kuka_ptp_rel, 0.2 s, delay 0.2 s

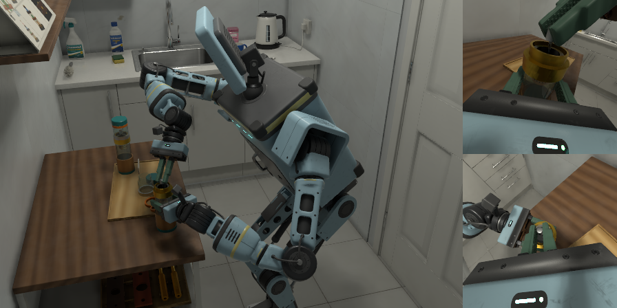R joints 141 27 -102 124 -121 51 66, 483 40 188, 49 54 -69, 74 -67 0, 13. L joints 59 39 -40 118 -90 34 -39, 486 32 107, 29 -94 -15, -96 -30 -1, 58. Torso joints 323. Base. Camera 776 1268 939, -35 -81 -47, -91 41 -2

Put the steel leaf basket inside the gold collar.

R: PTP_REL {A1 0.12, A2 -0.09, A3 -0.23, A4 0.02, A5 -0.16, A6 -0.13, A7 0.24}
R: GRIP(8.2)
L: PTP_REL {A1 0.05, A2 0.00, A3 0.01, A4 0.00, A5 0.00, A6 0.02, A7 0.04}
L: GRIP(46.9)
